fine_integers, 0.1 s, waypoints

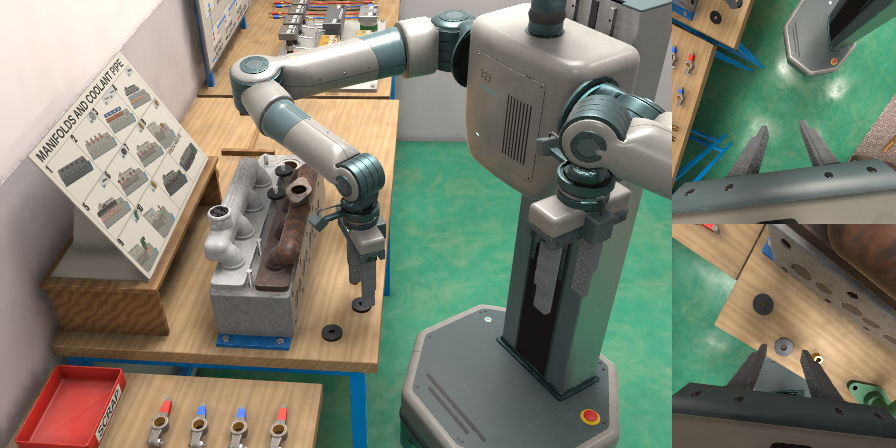R 456 15 47, 0 -1 -100, -18 -98 0, 62. L 354 404 288, 0 0 -100, -100 2 0, 58. Base. Camera 955 901 970, -36 -71 -60, -88 48 -4
45639,1511,4693,31237,-2823,75,6236,35425,40364,28842,-22032,22389,-39,5767,0,0,0

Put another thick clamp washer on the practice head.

45715,1717,2206,31244,-2972,45,6236,35445,40299,28884,-22068,22412,32,5766,3,0,-3
